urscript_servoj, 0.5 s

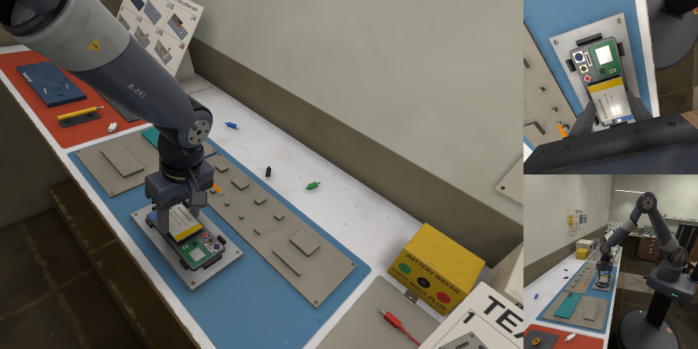R joints 52 49 91 3 42 -87, 339 -342 38, 1 5 -100, -54 84 4, 57. Torso joints 544. Base. Camera -75 -350 522, 72 -24 -65, -20 -97 14
servoj([0.9041, 0.8478, 1.5884, 0.0528, 0.7384, -1.5117])
rq_move(122)
set_torso([0.544])
set_base([0.000, 0.000, 0.0000])

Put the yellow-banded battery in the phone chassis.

servoj([0.9052, 0.8597, 1.5882, 0.0580, 0.7264, -1.5170])
rq_move(134)
